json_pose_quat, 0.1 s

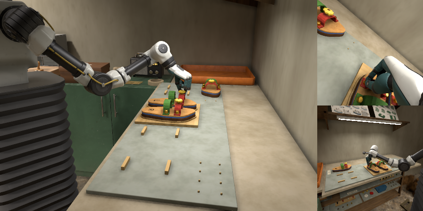R 611 -347 81, 1 0 -100, 63 -77 0, 0, tips 14 41 124, 17 51 126, 6 44 66, -10 42 59, -22 41 53. Base. Camera -226 -1182 429, 60 73 -33, 77 -64 -1
{"arm": {"position": [0.611, -0.347, 0.081], "rotation": [0.001, 0.942, 0.336, 0.003], "gripper": 0.000, "thumb": [0.014, 0.041, 0.124], "index": [0.017, 0.051, 0.126], "middle": [0.006, 0.044, 0.066], "ring": [-0.010, 0.042, 0.059], "little": [-0.022, 0.041, 0.053]}, "base": [0.000, 0.000, 0.000]}

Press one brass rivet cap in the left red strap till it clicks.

{"arm": {"position": [0.608, -0.345, 0.060], "rotation": [-0.002, 0.942, 0.336, 0.000], "thumb": [0.015, 0.047, 0.123], "index": [0.017, 0.045, 0.123], "middle": [0.006, 0.044, 0.067], "little": [-0.021, 0.040, 0.054]}}
